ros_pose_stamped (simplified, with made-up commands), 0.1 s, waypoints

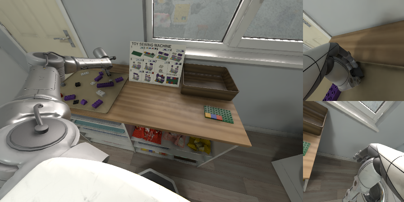R 463 -470 248, 0 0 -100, 97 -26 0, 104, tips 9 -10 133, 25 112 135, 7 113 135, -11 113 131. L 693 709 26, 0 0 -100, -56 -83 0, 25, tips 15 -30 134, 25 -71 135, 8 -72 135, -11 -45 62. Base. Head 24 48. Camera 126 32 534, 61 27 -74, 41 -91 0
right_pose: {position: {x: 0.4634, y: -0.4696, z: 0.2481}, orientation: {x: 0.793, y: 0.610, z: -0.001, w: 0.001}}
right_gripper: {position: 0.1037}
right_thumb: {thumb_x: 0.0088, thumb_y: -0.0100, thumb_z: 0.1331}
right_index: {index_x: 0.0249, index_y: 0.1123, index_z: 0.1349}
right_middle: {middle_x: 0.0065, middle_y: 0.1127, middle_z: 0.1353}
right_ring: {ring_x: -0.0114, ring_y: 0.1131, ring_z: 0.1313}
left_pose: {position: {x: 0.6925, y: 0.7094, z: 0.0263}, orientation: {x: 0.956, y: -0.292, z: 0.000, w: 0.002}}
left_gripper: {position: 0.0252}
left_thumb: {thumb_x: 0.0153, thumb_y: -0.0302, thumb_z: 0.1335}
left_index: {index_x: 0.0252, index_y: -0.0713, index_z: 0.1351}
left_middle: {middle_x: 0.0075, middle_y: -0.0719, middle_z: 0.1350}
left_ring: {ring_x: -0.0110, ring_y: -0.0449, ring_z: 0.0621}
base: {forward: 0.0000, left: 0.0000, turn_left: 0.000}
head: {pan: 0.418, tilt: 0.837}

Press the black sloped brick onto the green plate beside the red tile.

right_pose: {position: {x: 0.4635, y: -0.4697, z: 0.2479}, orientation: {x: 0.791, y: 0.612, z: 0.000, w: 0.001}}
left_pose: {position: {x: 0.6925, y: 0.7096, z: 0.0252}, orientation: {x: 0.956, y: -0.292, z: 0.000, w: -0.004}}
left_gripper: {position: 0.0115}
left_thumb: {thumb_x: 0.0188, thumb_y: -0.0625, thumb_z: 0.1211}
left_index: {index_x: 0.0229, index_y: -0.0546, index_z: 0.1290}
left_middle: {middle_x: 0.0064, middle_y: -0.0549, middle_z: 0.1280}
left_ring: {ring_x: -0.0110, ring_y: -0.0454, ring_z: 0.0610}
base: {forward: 0.0001, left: -0.0005, turn_left: 0.000}
